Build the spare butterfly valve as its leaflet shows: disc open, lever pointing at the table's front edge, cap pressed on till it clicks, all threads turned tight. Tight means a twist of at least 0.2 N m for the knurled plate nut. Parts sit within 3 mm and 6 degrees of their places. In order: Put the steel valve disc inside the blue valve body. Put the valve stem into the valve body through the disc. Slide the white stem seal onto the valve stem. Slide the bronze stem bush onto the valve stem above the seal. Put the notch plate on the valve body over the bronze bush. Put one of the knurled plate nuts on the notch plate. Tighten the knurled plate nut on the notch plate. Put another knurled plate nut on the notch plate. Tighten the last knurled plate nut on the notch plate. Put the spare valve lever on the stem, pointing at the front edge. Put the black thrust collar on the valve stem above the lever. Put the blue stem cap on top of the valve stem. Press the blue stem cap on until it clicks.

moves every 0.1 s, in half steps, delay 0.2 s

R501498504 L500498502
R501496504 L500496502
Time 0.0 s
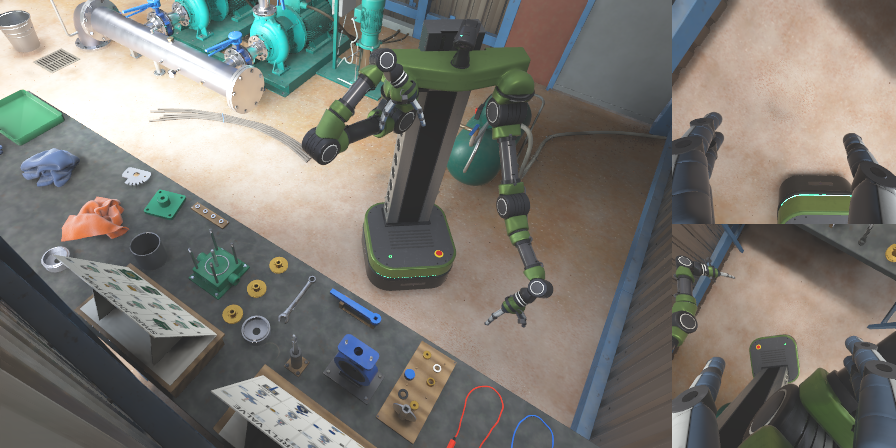C552 R569749559509595471400508496126t500425646i512574647m488574647e497754533 L691914448501599485400501498126t500575645i512426647m488426647e692831538

R501490504e507494491 L500490502e501488496
R502480504e507484491 L500480502e502476498
R502468504e507472491 L500468502e501464496
R502458504e507462491 L502456502e502454498
R501446504e507452493 L501444504e500452500
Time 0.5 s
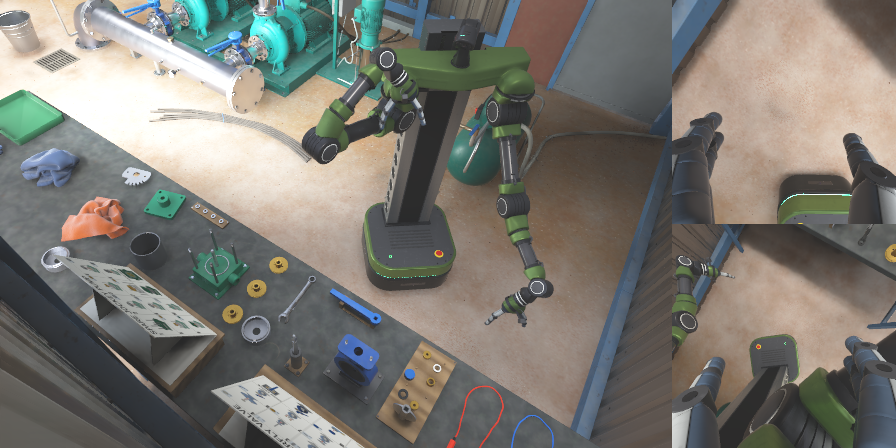C552 R568748559509595471400508496126t500425646i512574647m488574647e497752533 L691913448501599485400501498126t500575645i512426647m488426647e692830538

R501436504e507442493 L501434504e500450502
R500436502e507442493 L501434504e500446502
R501436504e507442493 L500436502e500442500
R500440502e507446491 L502440502e501440496
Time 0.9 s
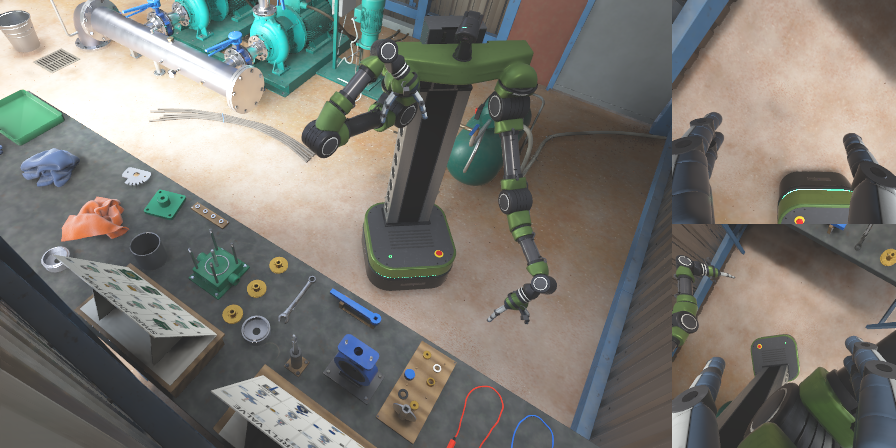C552 R569740559509595471400508496126t500425646i512574647m488574647e497744534 L691905448501599485400501498126t500575645i512426647m488426647e692823538

R501442504e507446491 L500442502e501440496
R501444504e507448491 L500442502e501440496
R502446504e505448491 L500444502e501440496
R502444504e507448493 L500442502e501440496
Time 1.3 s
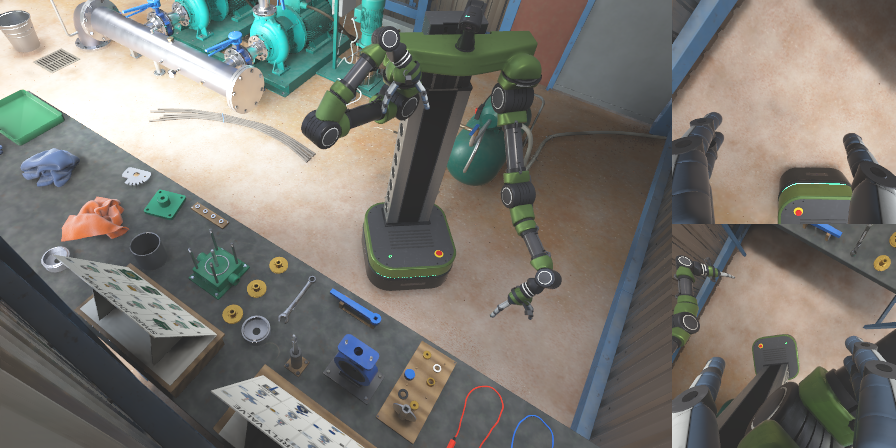C552 R568730559509595471400508496126t500425646i512574647m488574647e497735534 L691895449501599485400501498126t500575645i512426647m488426647e692814539

R502446504e507450491 L500444502e501440496
R501442504e507448491 L502442502e501442496
R501444504e507450493 L502444502e501442496
R501446504e505450493 L502444502e501442496
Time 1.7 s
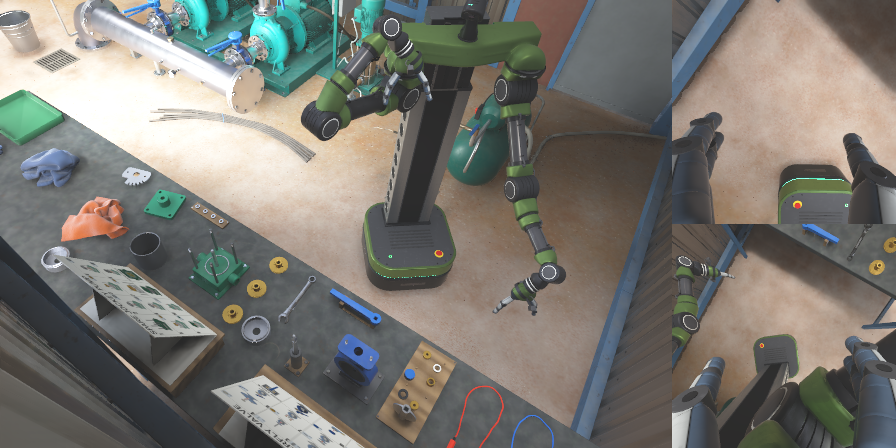C552 R569722559509595471400508496126t500425646i512574647m488574647e497726534 L691887449501599485400501498126t500575645i512426647m488426647e692805539

R501448504e505452491 L500446502e501442496
R501448504e507452491 L500448502e501442496
R501446504e507450491 L500446502e500444498
R502446504e507452491 L500446502e499444496
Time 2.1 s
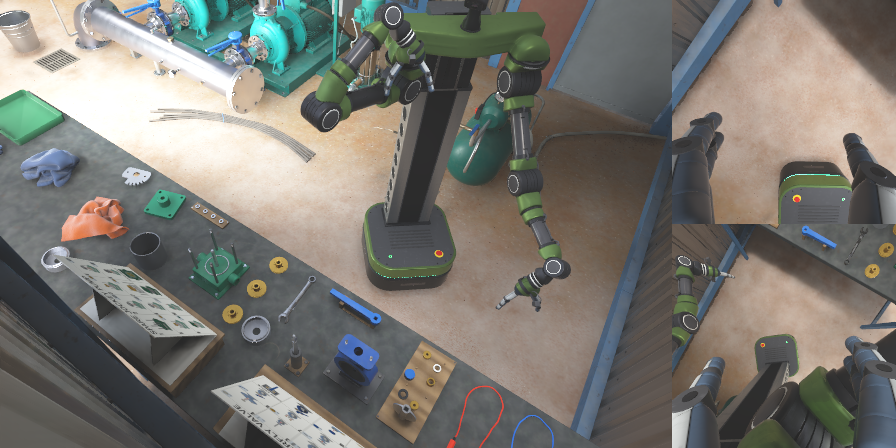C552 R568712559509595471400508496126t500425646i512574647m488574647e497717534 L691877448501599485400501498126t500575645i512426647m488426647e692796539

R502448504e507452491 L501448504e501444496
R502448504e507452491 L501448504e501442496
R501446504e507450491 L501444504e501442496
R501444504e507448491 L500442502e501440496
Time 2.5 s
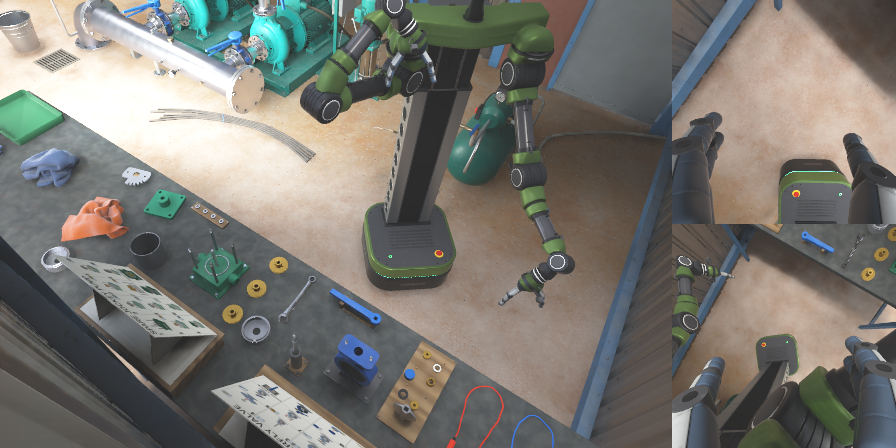C552 R569704559509595471400508496126t500425646i512574647m488574647e497708534 L691869448501599485400501498126t500575645i512426647m488426647e692788539

R501444504e507448491 L500442502e501440496
R501444504e507448491 L500442502e501440496
R501444504e507450491 L500442502e501440496
R501446504e507450491 L502444502e501440496
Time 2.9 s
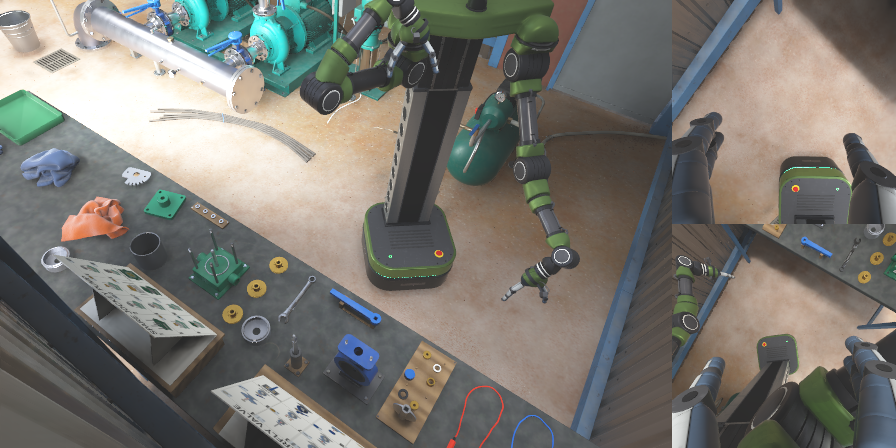C552 R568695559509595471400508496126t500425646i512574647m488574647e497700534 L691860448501599485400501498126t500575645i512426647m488426647e692779539

R502450504e507456491 L502450504e501438494
R502460504e507462489 L502460504e503436490
R502472504 L500470502e503450490
R501484504 Le501470492
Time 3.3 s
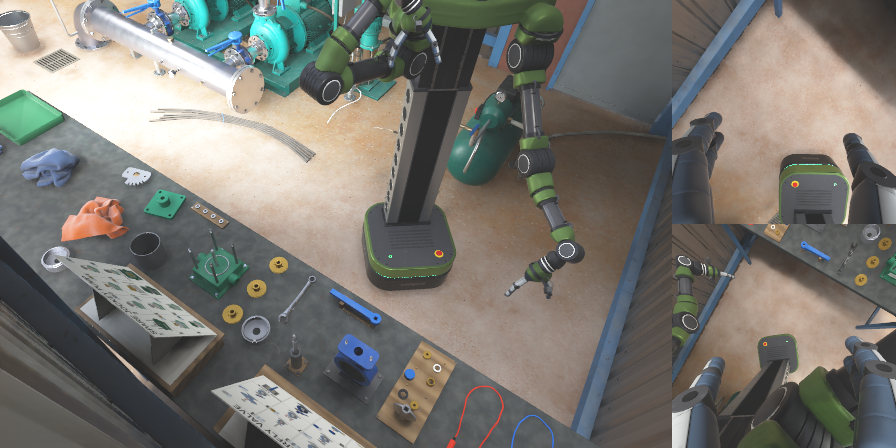C552 R568686559509595471400508496126t500425646i512574647m488574647e497691534 L691851448501599485400501498126t500575645i512426647m488426647e692770538

hold
hold
hold
hold
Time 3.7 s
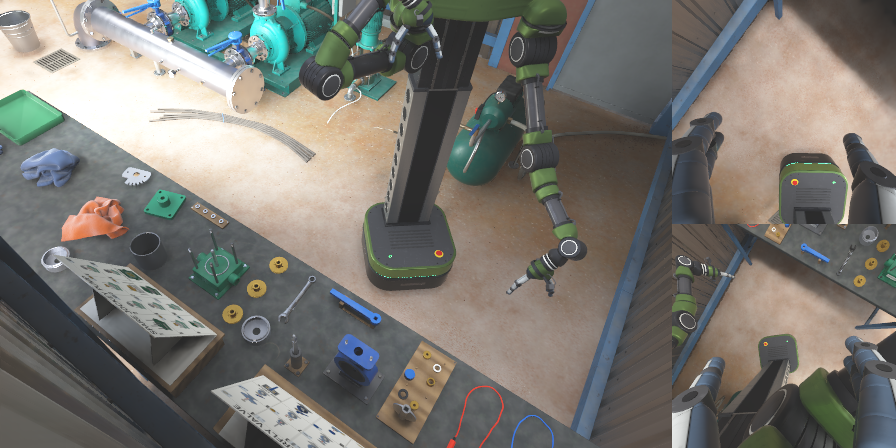C552 R569683559509595471400508496126t500425646i512574647m488574647e497688534 L691848448501599485400501498126t500575645i512426647m488426647e692764538

R505492505505496493500t500507500i500493500m500493500 L502498504498500498500t500492500i500508500m500508500
R507486507514492484500t500512500i500488500m500488500 L504498503494500497500t500488500i500512500m500512500
R509478511525484473500t500511500i500489500m500489500 L504500501491500495500t500489500i500511500m500511500
R510470515536478463500t500510499i500490499m500490499 L504500501487500494500t500489500i500511500m500511500
R512458519544468454500t500511500i500489500m500489500 L506498501485500492500t500489500i500511500m500511500
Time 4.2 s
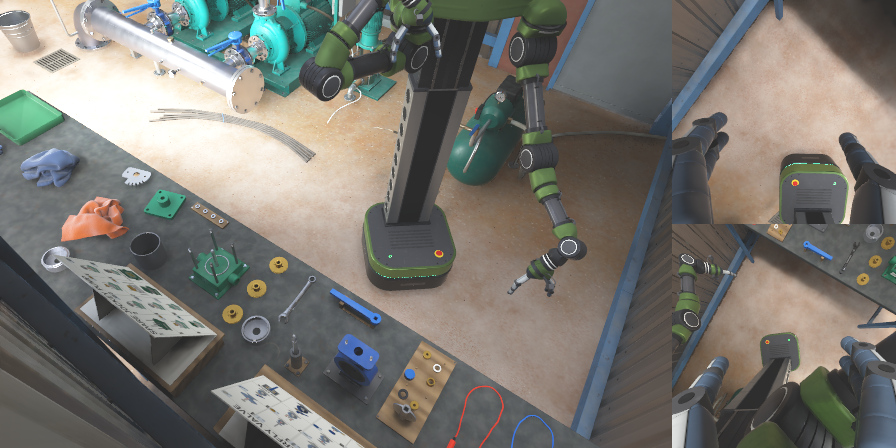C552 R569682559512596474401511494117t500432646i512566647m488566647e497689533 L692848448502599484400502498117t500568646i512434647m488434647e692765539

R515448522552460447500t500511500i500489500m500489500 L506496503481500490500t500489500i500511500m500511500
R517440526556450446500t500512500i500488500m500488500 L511494505478500487500t500489500i500511500m500511500
R520436530556444448500t500511500i500489500m500489500 L513492504476500483500t500489500i500511500m500511500
R518432530554438453500t500511500i500489500m500489500 L519492506473500477500t500489500i500511500m500511500
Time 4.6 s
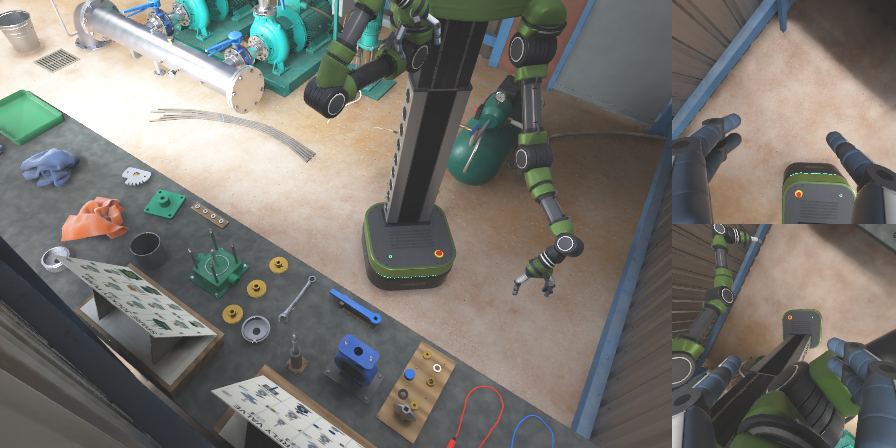C552 R571678562533594494406532486094t500444646i512555647m488555647e501702528 L692848448506597477400505498094t500556646i512445647m488445647e690771544

R516428530555434457500t500511500i500488500m500488500 L523490503470500474500t500489500i500511500m500511500
R512426531553430461500t500512500i500488500m500488500 L529488504467500466500t500489500i500512500m500512500
R508424529552426467500t500512500i500488500m500488500 L535482504463500460500t500488500i500512500m500512500
R502422528553424471500t500512500i500488500m500488500 L541476507460500455500i500508500m500508500
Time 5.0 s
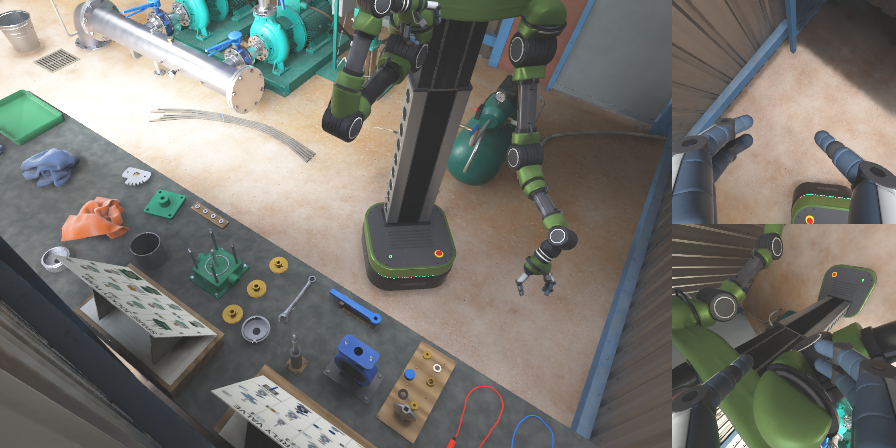C552 R574666567554574541430566473063t500459646i512539647m488539647e516717518 L695847448517591463402517496064t500541646i512460647m488460647e688778554

R497418525553422475500t500508498i500494499m500494499 L545470508459502451500t500491498i500507499m500507499
R489412522554422481500t500503500i500497500m500497500 L545464508459502447500t500496500i500504500m500504500
R478408515556424485500t500508498i500494499m500494499 L545456508459504445500t500492498i500506499m500506499
R456398504563430488500t500516495i500487497m500487497 L542452511460506443500t500484495i500513497m500513497
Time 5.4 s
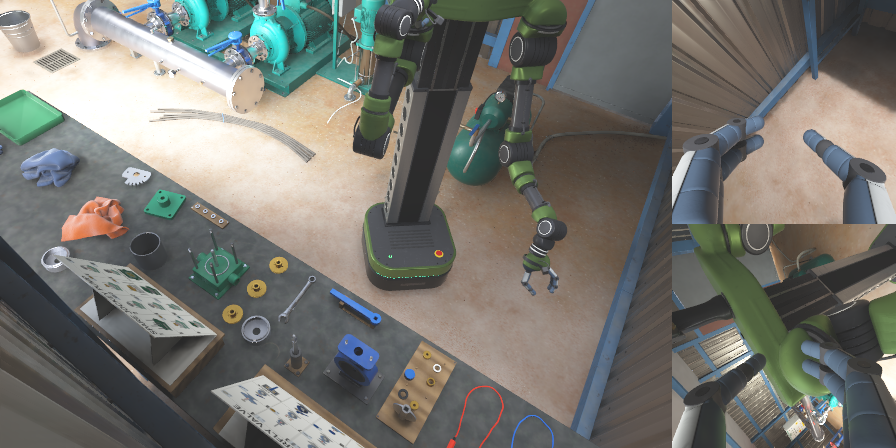C552 R574652573539547579455585472036t500473645i512526647m488526647e540725508 L702844448537575445408538491041t500529646i512471647m488471647e684785566

R436394488571440489500t500503499i500497499m500497499 L540446515462506442500t500497499i500503499m500503499
R413400463581458489500t500494502i500503501m500503501 L535442518464508442500t500506502i500497501m500497501
R396414441590472490500 L531438518466508442500
R384440416596484492500 L525434521466510440500
